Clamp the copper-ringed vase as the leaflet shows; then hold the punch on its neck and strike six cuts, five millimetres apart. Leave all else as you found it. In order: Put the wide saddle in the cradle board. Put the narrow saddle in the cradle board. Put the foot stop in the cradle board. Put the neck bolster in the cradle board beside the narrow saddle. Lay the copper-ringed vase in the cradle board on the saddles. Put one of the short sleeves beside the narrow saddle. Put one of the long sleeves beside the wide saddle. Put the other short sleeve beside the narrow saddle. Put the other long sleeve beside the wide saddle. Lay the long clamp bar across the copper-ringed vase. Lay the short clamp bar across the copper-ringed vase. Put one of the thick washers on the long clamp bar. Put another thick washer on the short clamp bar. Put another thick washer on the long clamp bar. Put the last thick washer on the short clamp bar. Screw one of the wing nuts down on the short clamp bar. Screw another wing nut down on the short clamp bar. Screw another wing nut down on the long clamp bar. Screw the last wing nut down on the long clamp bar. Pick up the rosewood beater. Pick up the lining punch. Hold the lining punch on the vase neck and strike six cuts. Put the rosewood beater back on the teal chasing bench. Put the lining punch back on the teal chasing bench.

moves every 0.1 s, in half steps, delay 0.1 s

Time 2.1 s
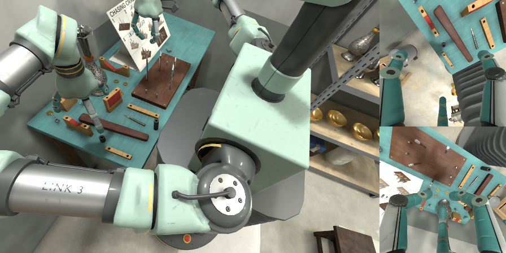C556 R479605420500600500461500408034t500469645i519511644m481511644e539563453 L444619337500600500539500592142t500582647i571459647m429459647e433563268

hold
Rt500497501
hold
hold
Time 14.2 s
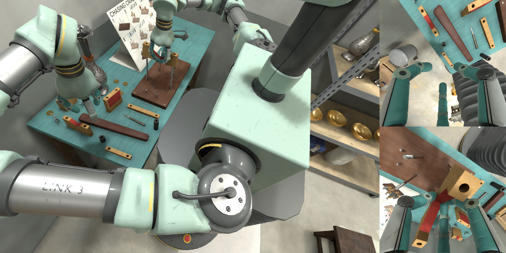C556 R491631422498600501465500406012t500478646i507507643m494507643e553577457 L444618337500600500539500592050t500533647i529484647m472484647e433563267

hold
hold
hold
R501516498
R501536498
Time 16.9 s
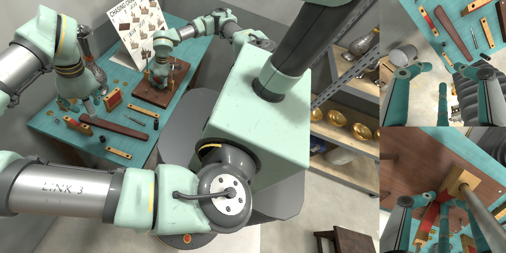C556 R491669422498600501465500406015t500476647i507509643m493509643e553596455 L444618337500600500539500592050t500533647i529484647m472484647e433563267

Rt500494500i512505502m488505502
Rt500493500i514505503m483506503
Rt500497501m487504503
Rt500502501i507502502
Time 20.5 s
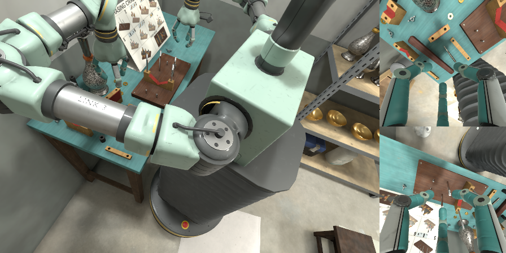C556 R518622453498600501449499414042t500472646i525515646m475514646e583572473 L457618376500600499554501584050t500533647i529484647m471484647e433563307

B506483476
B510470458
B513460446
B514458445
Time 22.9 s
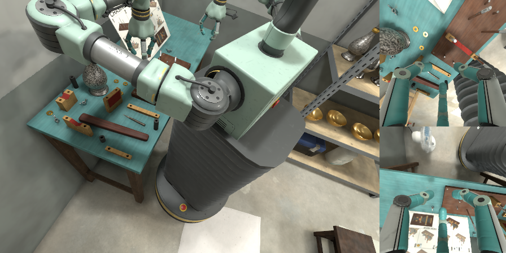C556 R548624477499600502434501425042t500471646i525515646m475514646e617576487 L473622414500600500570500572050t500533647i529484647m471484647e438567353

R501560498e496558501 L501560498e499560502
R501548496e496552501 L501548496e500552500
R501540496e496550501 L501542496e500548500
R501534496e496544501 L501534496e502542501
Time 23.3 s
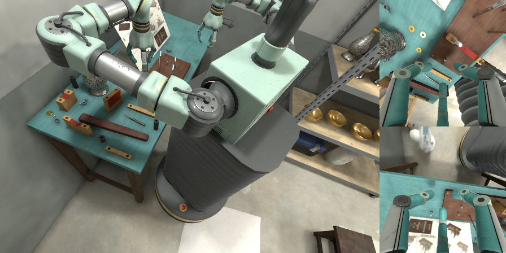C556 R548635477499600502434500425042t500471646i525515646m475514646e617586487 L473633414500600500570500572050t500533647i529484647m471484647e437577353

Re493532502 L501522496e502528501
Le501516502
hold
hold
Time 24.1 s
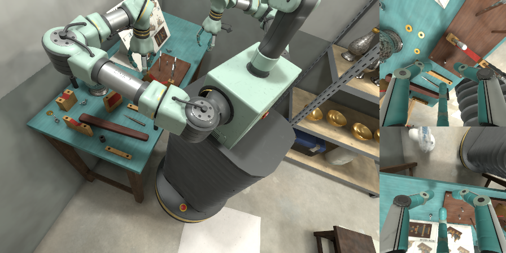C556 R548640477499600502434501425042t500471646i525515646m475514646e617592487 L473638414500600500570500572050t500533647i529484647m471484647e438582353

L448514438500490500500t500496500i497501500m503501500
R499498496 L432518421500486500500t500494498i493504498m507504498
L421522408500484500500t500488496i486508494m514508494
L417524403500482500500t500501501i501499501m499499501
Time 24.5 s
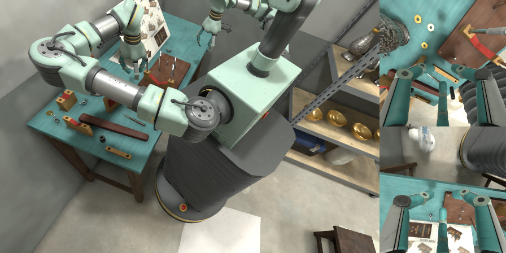C556 R548640477499600502434500425042t500471646i525515646m475514646e617592487 L464640404500600500565500576036t500527645i522487645m478487645e434584343

L415524400500482500500
L415524400500482500500
L416524398500482500500
L416526398500482500500
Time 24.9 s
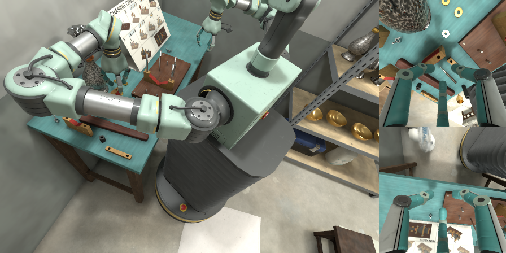C556 R548640477499600502434501425042t500471646i525515646m475514646e617592487 L450644388500600500557500582040t500528647i524486646m476486646e431587323

L416526398500482500500
L415524400500482500500
L415524400499482502500
L415524402499482502500
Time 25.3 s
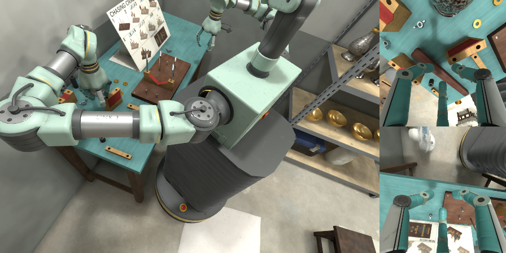C556 R548640476499600502434501425042t500471646i525515646m475514646e617592487 L435649371501600500548499588041t500529647i524486646m476486646e432590303

L418522405499484502500
L425520411500484500500
L440518425500486500500
L454514442500490500500
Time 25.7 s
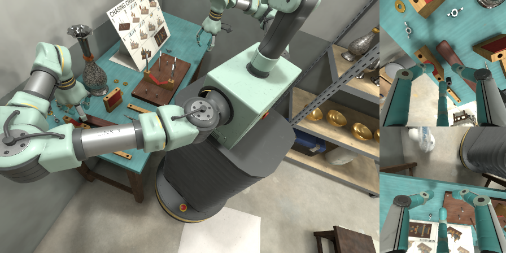C556 R548640476499600502434501425042t500471646i525515646m475514646e617592487 L421653355501600500539500592041t500529647i524486646m476486646e436592288

L474506466499494502500
L488500484
hold
hold
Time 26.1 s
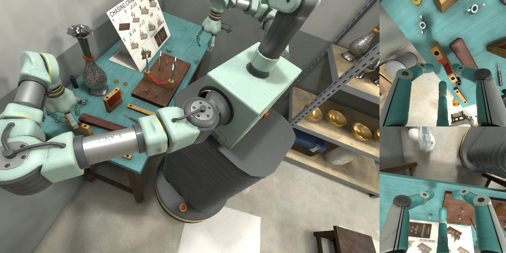C556 R547640476499600502434501425042t500471646i525515646m475514646e617592487 L416655350500600500536500593041t500529647i524486646m476486646e438593282

hold
L502498499
hold
hold
L504498501
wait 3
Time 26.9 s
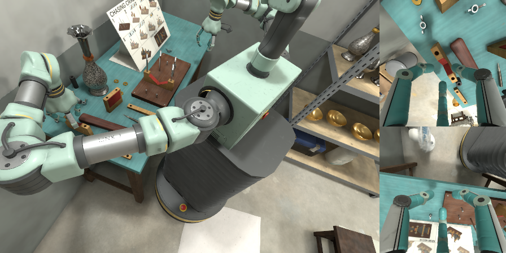C556 R548640476499600502434501425042t500471646i525515646m475514646e617592487 L416655350500600500536500593041t500529647i524486646m476486646e438593283

hold
L502516499
L502536499
L503552497
L502554499
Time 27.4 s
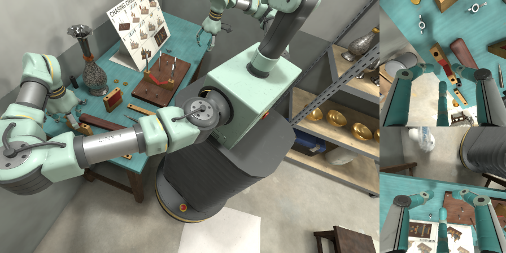C556 R548640476499600502434501425042t500471646i525515646m475514646e617592487 L417657350500600500536500593041t500529647i524486646m476486646e438594283

L502544499
L502534499
L502518499
hold
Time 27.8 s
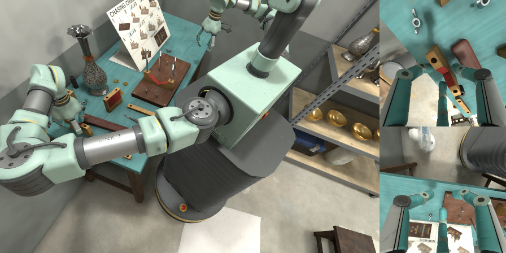C556 R547640476499600502434501425042t500471646i525515646m475514646e617592487 L417666350500600500536500593041t500529647i524486646m476486646e438597283

hold
hold
Lt500491500i493504500m507504500
Lt500487500i490506500m510506500
Lt500487500i490506500m510506500
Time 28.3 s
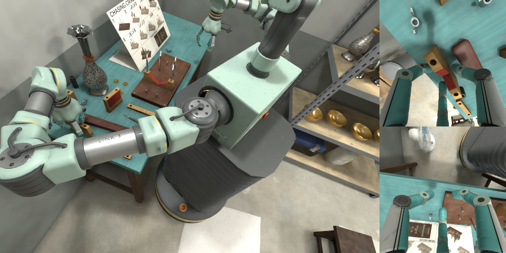C556 R548640476499600502434501425042t500471646i525515646m475514646e617592487 L417667350500600500536500593038t500527647i523486647m477486647e438597283

Lt500497499i497502499m503502499
Lt500490494i488508493m512508493
Lt500481489i479513485m521513485
Lt500477486i476515482m524515482
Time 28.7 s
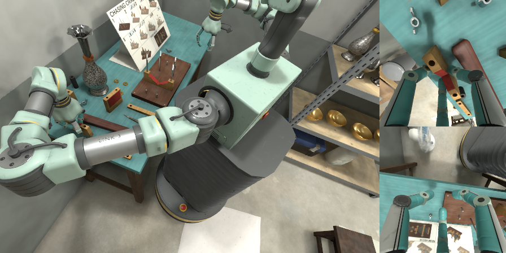C556 R548640476499600502434501425042t500471646i525515646m475514646e617592487 L417667350500600500536500593020t500519647i515490646m485490646e438597283

Lt500478487i481514485m519514485
Lt500477487i484515487m516515487
hold
hold
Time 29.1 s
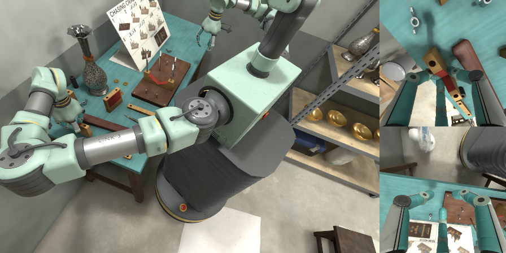C556 R548640476499600502434501425042t500471646i525515646m475514646e617592487 L417667350500600500536500593010t500517646i506491641m494491641e438597283

hold
hold
hold
L500496500
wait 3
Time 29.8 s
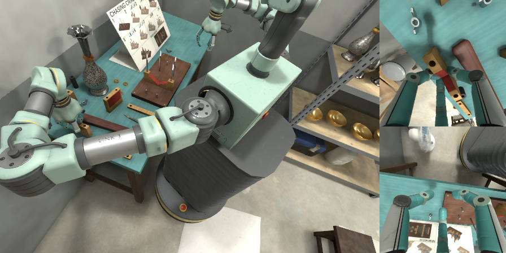C556 R548640476499600502434501425042t500471646i525515646m475514646e617592487 L417667350500600500536500593010t500517646i506491642m494491642e438597283

L502474499
L505450497
L518420486
L535404478
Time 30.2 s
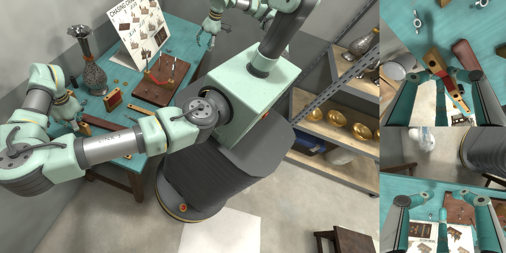C556 R547640476499600502434501425042t500471646i525515646m475514646e617592487 L417663350500600500536500593010t500517646i506491642m494491642e438596283

L559404487
L580412510501500498500
L594430542501500498500
L597442570
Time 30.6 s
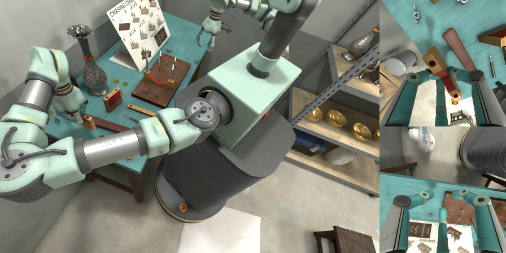C556 R548640476499600502434501425042t500471646i525515646m475514646e617592487 L427647349500600501536499593010t500517646i506491642m494491642e440592279

L595452586501500498500
L595454592
L596454590e469472606
L597454591502500499500e473470613
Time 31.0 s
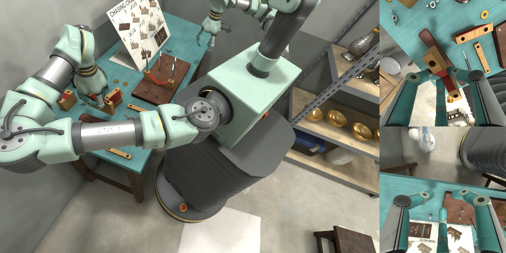C556 R547640477499600502434501425042t500471646i525515646m475514646e617592487 L442639363500600501536499593010t500517646i506491642m494491642e436588290

L596454588
L596454590502498499500
L593456592
L590456595
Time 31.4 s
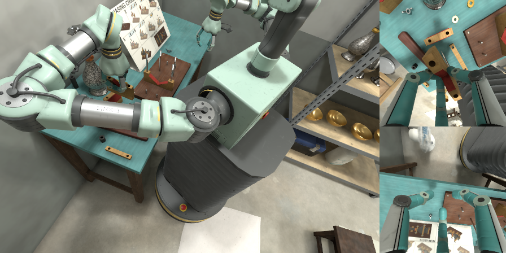C556 R548640476499600502434501425042t500471646i525515646m475514646e617592487 L458632378501600502535498594010t500517646i506491642m494491642e432583310

L587456598502500499500
L585454600
L582454601
L580454603
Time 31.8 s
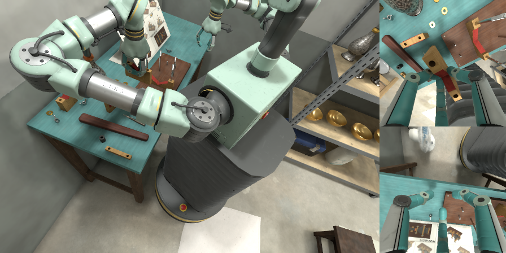C556 R548640477499600502434501425042t500471646i525515646m475514646e617592487 L473625395501600502535497594010t500517646i506491642m494491642e433578334

L577454604
L575454604502498499500
L575454604
L575454604
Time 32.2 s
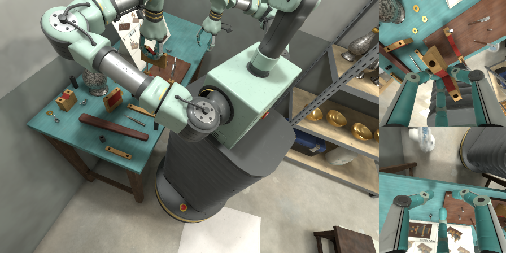C556 R548640477499600502434501425042t500471646i525515646m475514646e617592487 L486617413501600503535497594010t500517646i506491642m494491642e441572355

L575454604
L571460604504500499500
L558482605
L541512600
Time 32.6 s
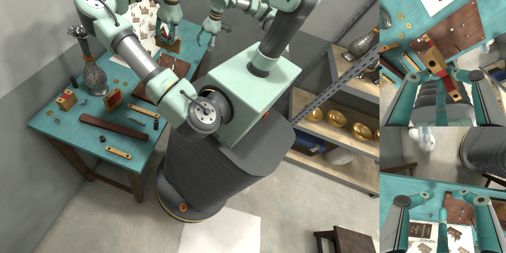C556 R548640477499600502434501425042t500471646i525515646m475514646e617592487 L499611432502600503534496594010t500517646i506491642m494491642e454565373

L511552582e539542561
L486578558e512564539
L475584532
L477570515
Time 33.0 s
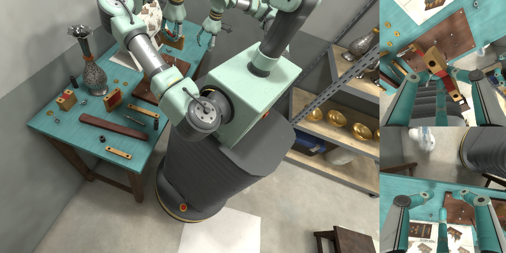C556 R548640477499600502434500425042t500471646i525515646m475514646e617592487 L501619445502600504534496594010t500517646i506491642m494491642e462569384

L489542503
hold
L501502498502500501500
L501498498
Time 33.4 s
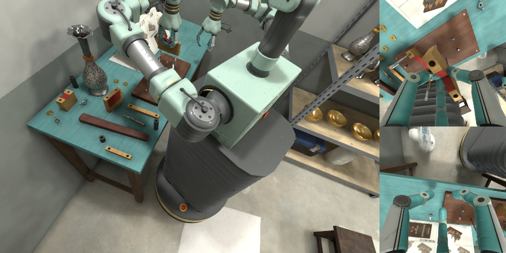C556 R548640477499600502434501425042t500471646i525515646m475514646e617592487 L498627447502600504534495594010t500517646i506491642m494491642e460576385

hold
hold
hold
L500498494
hold
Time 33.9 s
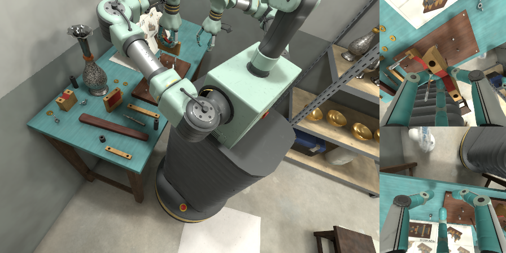C556 R548640477499600502434501425042t500471646i525515646m475514646e617592487 L498627447502600505534495594010t500517646i506491642m494491642e460576385

hold
L499496496
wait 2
L499506496
L501512496
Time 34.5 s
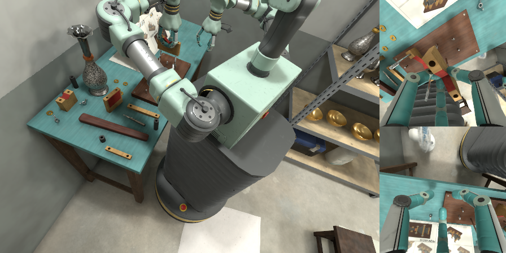C556 R548640477499600502434501425042t500471646i525515646m475514646e617592487 L498627447502600505534495594010t500517646i506491642m494491642e460576384

L501518496
L501516496
L501518496
L499518496
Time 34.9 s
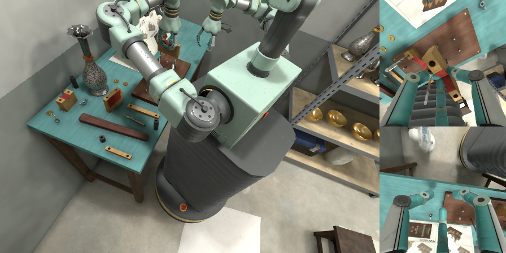C556 R548640477499600502434501425042t500471646i525515646m475514646e617592487 L498630447502600505534495594010t500517646i506491642m494491642e460578385

L501514496
hold
hold
hold
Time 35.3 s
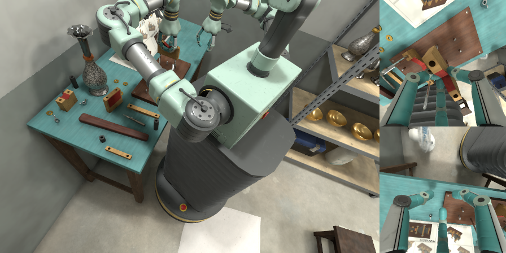C556 R548640477499600502434501425042t500471646i525515646m475514646e617592487 L498633447502600505534495594010t500517646i506491642m494491642e459580385

L501514498
L499534498
L499556498
L499566496
L501572496
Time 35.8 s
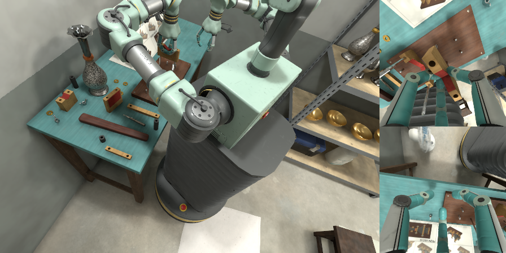C556 R548640477499600502434500425042t500471646i525515646m475514646e617592487 L498637447502600505534495594010t500517646i506491642m494491642e459583385

L501572496
L501572498
L501570496
L501558498
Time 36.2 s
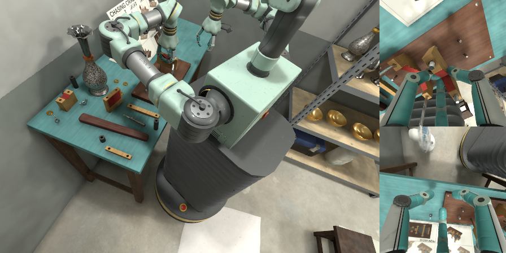C556 R548640477499600502434501425042t500471646i525515646m475514646e617592487 L498650447502600505534495594010t500517646i506491642m494491642e458592385

L501546496
L501534496
L499528496e502530501
hold
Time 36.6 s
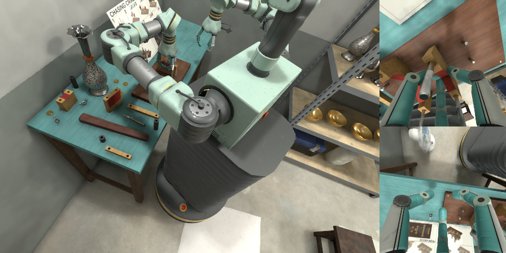C556 R548640477499600502434501425042t500471646i525515646m475514646e617592487 L498659447502600505534495594010t500517646i506491642m494491642e458598385

hold
L501500498t500478488i488515489m514515488
Li487515489
hold
Lt500483492i489510492m511511491
Lt500494497i496504497m504504497
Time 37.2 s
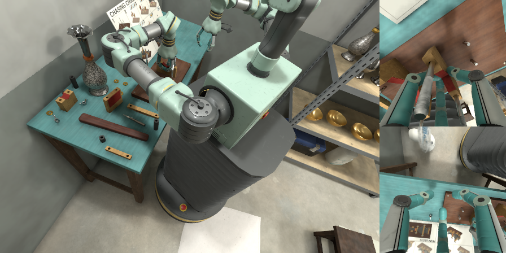C556 R548640477499600502434501425042t500471646i525515646m475514646e617592487 L498662447502600505534495594009t500517646i503491641m496491642e458600385

Lt500501500i501500500m499500500
Lt500502500i502499500m498499500
Lt500503500i503499500m497499500
Lt500504500i503498500m497498500
Lt500507500i510498503m491497502
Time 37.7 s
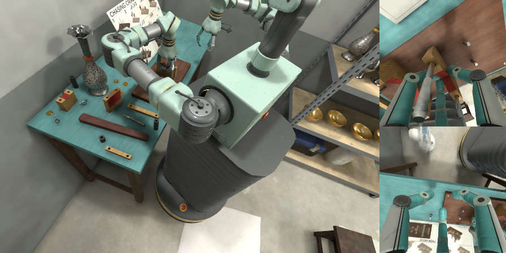C556 R548640477499600502434500425042t500471646i525515646m475514646e617592487 L498662447502600505534495594014t500520646i505489641m493489642e458601385

Lt500505500i512497504m489498503
Li512499504m489499503
Li509499503m492500503
Lt500500501
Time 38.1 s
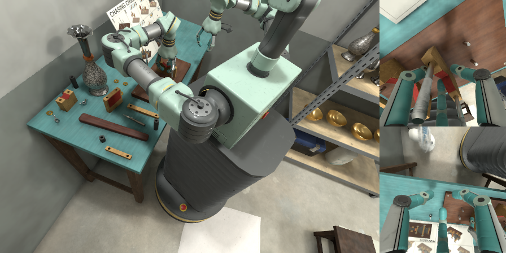C556 R548640477499600502434501425042t500471646i525515646m475514646e617592487 L498662447502600505534495594030t500526646i517487645m482487645e458601385

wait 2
Li501500500
hold
Lm499500500
L499494496
L499476496
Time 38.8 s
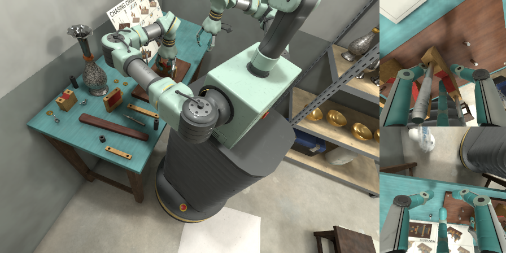C556 R548640477499600502434501425042t500471646i525515646m475514646e617592487 L498662447502600505534495594036t500526647i522487646m478487647e458601385

L499452496
L501420498
L501398496
L498382491
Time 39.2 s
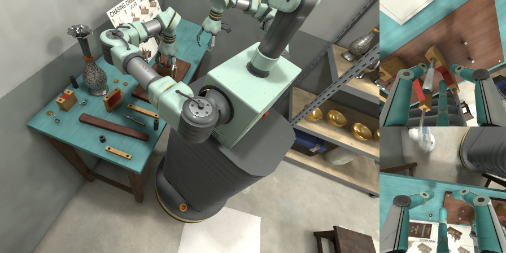C556 R548640477499600502434501425042t500471646i525515646m475514646e617592487 L498656447502600505534495594036t500526647i522487646m477487647e458596385

L496382478t500504500i504498500m497498500
L480418445t500506500i506497500m495497500
L468460411e445484435
L455498384m497498500e430512416
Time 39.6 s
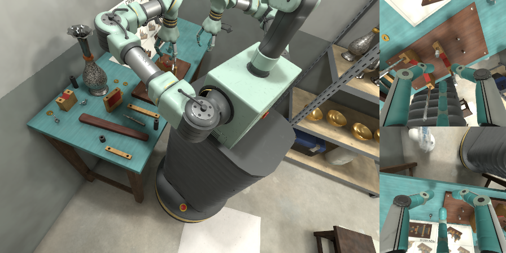C556 R548640477498600502434500425042t500471646i525515646m475514646e617592487 L498637444502600505534495594042t500529647i525485646m475486647e456583383

L451512377498498499500e426524405
L449514374498496499500
L448514378498490499500
L441516382498478501500
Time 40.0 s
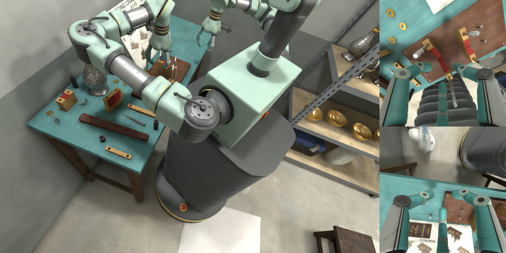C556 R548640477499600502434501425042t500471646i525515646m475514646e617592487 L489638424502600505533495594048t500532647i528484646m472484647e444586367

L431516390498462501500
L419514403498440501500
L412514420496420499500
L410512434496408499500
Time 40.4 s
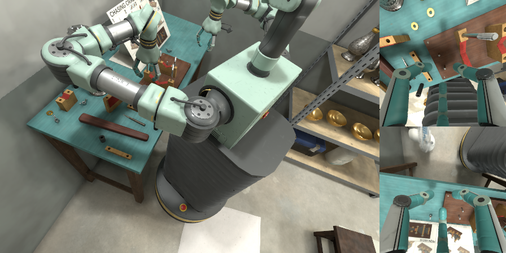C556 R548640477499600502434500425042t500471646i525515646m475514646e617592487 L478641406500600505515495599049t500532647i528484646m472484647e435589348

L410512444496404499500
L410510449496404499500
L410512450496404499500
L414510452496406499500
